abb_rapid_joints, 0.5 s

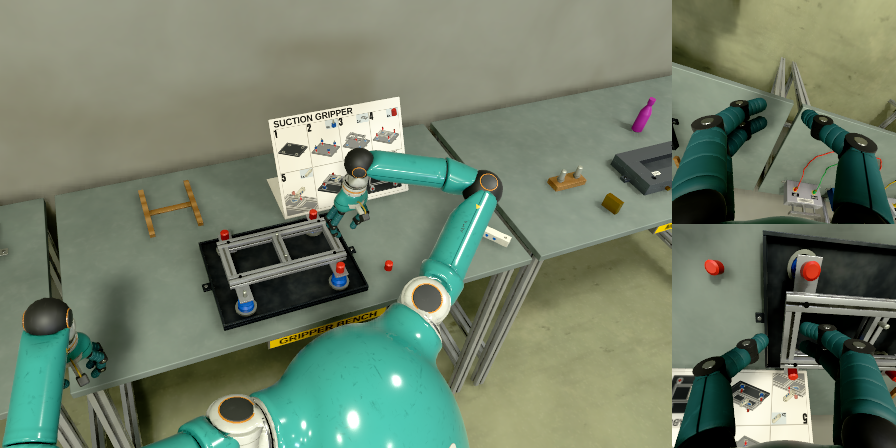R joints 131 98 -85 120 110 -90 -30, 430 -300 152, 9 2 -100, 16 99 4, 34, tips 0 -26 145, 12 25 147, -12 25 147. L joints 101 119 -52 117 -65 96 119, 381 417 198, 14 -1 -99, 0 100 -1, 38, tips 0 28 145, 12 -27 147, -12 -27 147. Torso joints 388. Base. Camera -344 413 1242, 52 -46 -72, -61 -79 6
T_ROB_R: MoveAbsJ [130.5,98.2,-84.7,120.4,110.0,-90.2,-30.3], vmax, fine, tool0;
T_ROB_R: g_MoveTo 34.3;
T_ROB_R: Set_thumb [0.0,-26.1,145.1];
T_ROB_R: Set_index [11.5,25.1,146.7];
T_ROB_R: Set_middle [-11.5,25.4,146.5];
T_ROB_L: MoveAbsJ [101.2,119.5,-52.2,117.2,-65.1,95.6,119.3], vmax, fine, tool0;
T_ROB_L: g_MoveTo 38.0;
T_ROB_L: Set_thumb [0.0,28.1,145.1];
T_ROB_L: Set_index [11.5,-27.0,146.8];
T_ROB_L: Set_middle [-11.5,-26.9,146.5];
Set_torso [388.0];
Set_base [0.0,0.0,0.0];

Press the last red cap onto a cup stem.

T_ROB_R: MoveAbsJ [131.3,119.0,-92.2,129.0,108.5,-92.6,-50.5], vmax, fine, tool0;
T_ROB_R: g_MoveTo 34.1;
T_ROB_R: Set_thumb [0.0,-26.2,145.0];
T_ROB_R: Set_index [11.5,25.2,146.7];
T_ROB_R: Set_middle [-11.5,25.5,146.5];
T_ROB_L: MoveAbsJ [101.2,119.3,-52.2,117.2,-65.2,95.7,119.3], vmax, fine, tool0;
T_ROB_L: Set_thumb [0.0,28.2,145.1];
T_ROB_L: Set_index [11.5,-27.1,146.8];
T_ROB_L: Set_middle [-11.5,-27.0,146.5];
Set_base [0.0,-0.2,0.0];
